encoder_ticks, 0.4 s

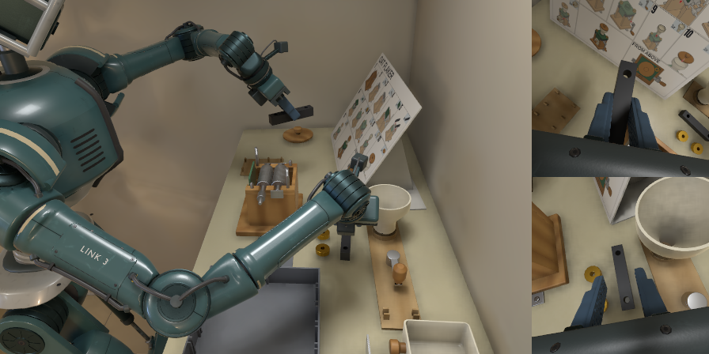R joints 57 25 -46 71 -100 74 -45, 601 -83 84, 19 63 -76, 96 -28 0, 36. L joints 96 42 -85 111 -118 93 83, 528 183 220, 55 16 -82, 28 -96 0, 19. Torso joints 411. Base. Camera 420 -754 618, 3 85 -52, 99 -8 -8
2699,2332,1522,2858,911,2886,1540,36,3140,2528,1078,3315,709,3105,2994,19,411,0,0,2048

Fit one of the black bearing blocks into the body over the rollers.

2700,2333,1522,2859,910,2886,1541,36,3119,2549,1089,3424,716,3041,2907,0,411,0,0,2048
